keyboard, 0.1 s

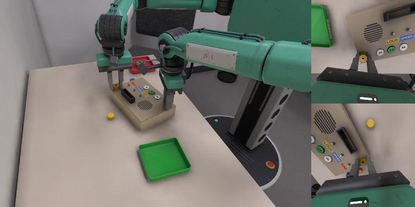R -116 443 632, 0 100 -1, -94 0 -34, 23. L 67 442 547, 1 100 0, -20 0 98, 23. Base. Camera 506, 4 63 77, 100 -6 0

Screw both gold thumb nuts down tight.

R> e2 x23 L> e2 x23
